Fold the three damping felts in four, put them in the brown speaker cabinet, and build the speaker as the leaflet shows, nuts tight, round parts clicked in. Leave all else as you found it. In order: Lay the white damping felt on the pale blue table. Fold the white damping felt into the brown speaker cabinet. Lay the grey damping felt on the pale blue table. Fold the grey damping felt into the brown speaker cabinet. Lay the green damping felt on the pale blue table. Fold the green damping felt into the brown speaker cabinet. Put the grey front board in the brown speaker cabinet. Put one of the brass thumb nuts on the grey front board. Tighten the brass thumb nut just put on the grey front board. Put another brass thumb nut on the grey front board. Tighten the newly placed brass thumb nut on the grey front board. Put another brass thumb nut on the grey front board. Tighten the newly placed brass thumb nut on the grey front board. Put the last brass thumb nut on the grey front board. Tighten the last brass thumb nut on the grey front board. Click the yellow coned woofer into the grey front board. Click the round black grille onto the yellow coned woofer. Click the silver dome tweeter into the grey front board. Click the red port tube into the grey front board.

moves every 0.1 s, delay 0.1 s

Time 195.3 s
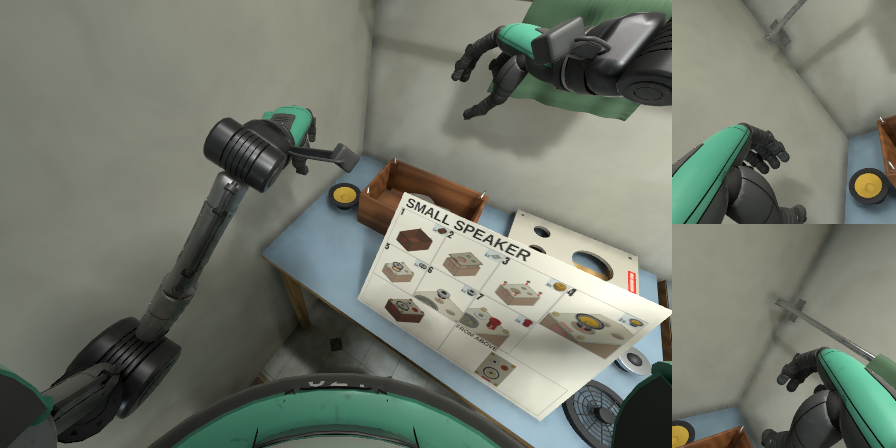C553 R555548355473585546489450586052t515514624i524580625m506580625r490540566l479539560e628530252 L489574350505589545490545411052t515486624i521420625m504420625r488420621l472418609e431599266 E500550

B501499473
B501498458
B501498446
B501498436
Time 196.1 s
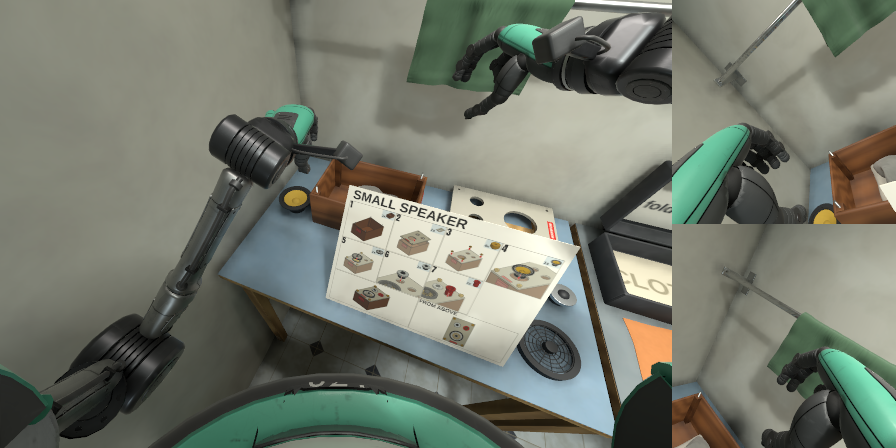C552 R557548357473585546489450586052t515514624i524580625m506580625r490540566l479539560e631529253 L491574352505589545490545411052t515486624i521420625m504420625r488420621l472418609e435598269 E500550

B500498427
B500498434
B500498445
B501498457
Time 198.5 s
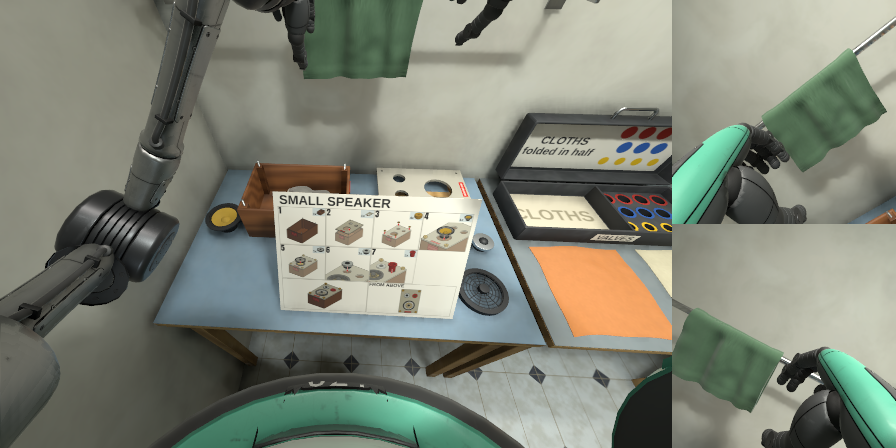C552 R548524369471579553498444583052t515514624i524580625m506580625r490540566l479539560e624519267 L491533369505588547494547412052t515486624i521420625m504420625r488420621l472418609e436566300 E500550

R490477515503502501500 L500458520501499499500e503460513
R490479518502502502500 L501463522501499499500e503461510
R491483523502502502500 L502470527501499499500e501464507
R493491531 L503481535e501467505
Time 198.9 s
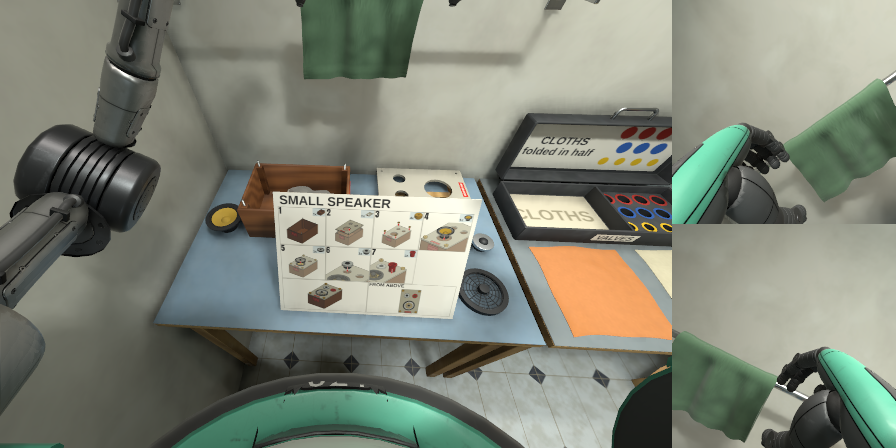C552 R544514375471577557501441581052t515514624i524580625m506580625r490540566l479539560e619514274 L491516377505588547495548412052t515486624i521420625m504420625r488420621l472418609e437548306 E500550

R494499538 L505492542e505474503
R495503542 L506499545
R495505541 L507502543
R496505532 L506504534
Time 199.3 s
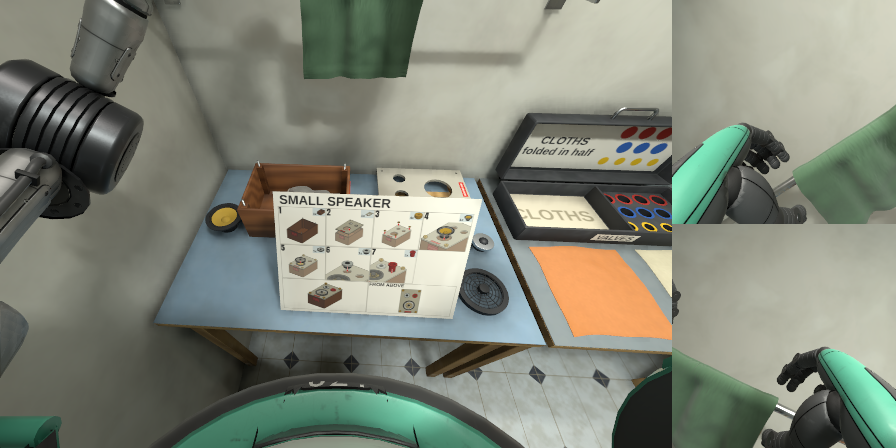C552 R541511389471576558503440580052t515514624i524580625m506580625r490540566l479539560e612511282 L493510392505588548496548412052t515486624i521420625m504420625r488420621l472418609e440536307 E500550

R498503522 L504503523
R499501511 L502502512
hold
R500501501
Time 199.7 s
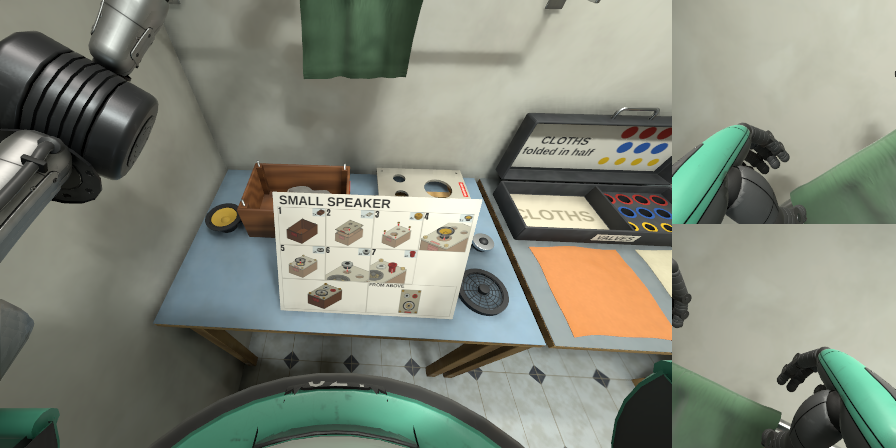C552 R540512399471576558503440580052t515514624i524580625m506580625r490540566l479539560e606511288 L495511402505588548496548412052t515486624i521420625m504420625r488420621l472418609e446532308 E500550

hold
hold
hold
R501501502 L501501502
R502501502 L501501503
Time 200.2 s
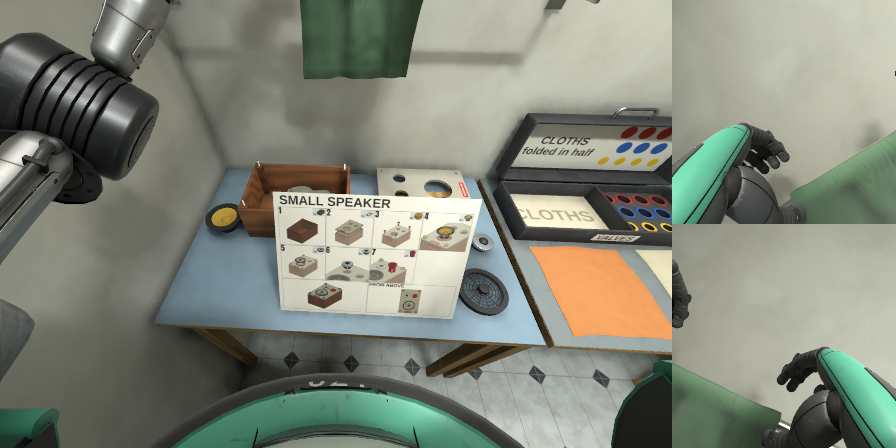C552 R540512399471576558503440580052t515514624i524580625m506580625r490540566l479539560e606512288 L495511402505587548496548413052t515486624i521420625m504420625r488420621l472418609e446532308 E500550

hold
L501501502
hold
R500501502
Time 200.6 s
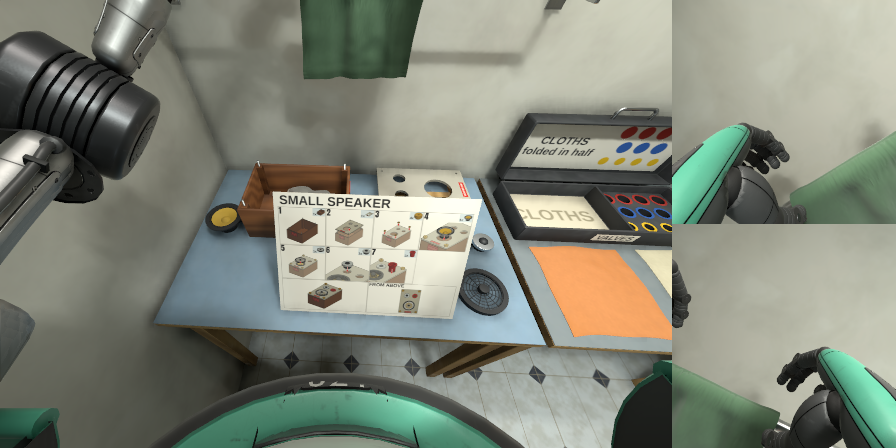C552 R541512399471576558503440580052t515514624i524580625m506580625r490540566l479539560e606512288 L495511402505587548496548413052t515486624i521420625m504420625r488420621l472418609e446532308 E500550

L500502502
R499503503 L500504503
R498506505 L500507505
R497510508 L500510507
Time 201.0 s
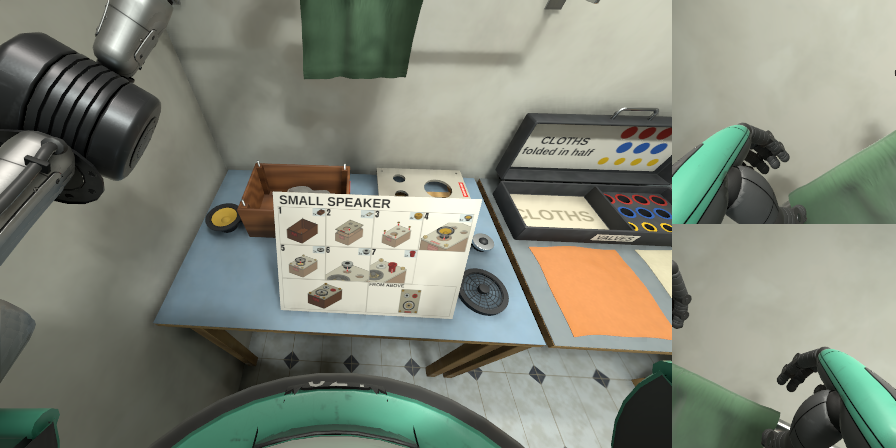C552 R540513399471576558503440580052t515514624i524580625m506580625r490540566l479539560e606512288 L495511402505587548496549413052t515486624i521420625m504420625r488420621l472418609e446532308 E500550

R496512510e496498503 L501514509
R495513511e496501504 L501516509
R495513511e496503505 L501516509
R495514511500501500500e496505505 L501515509
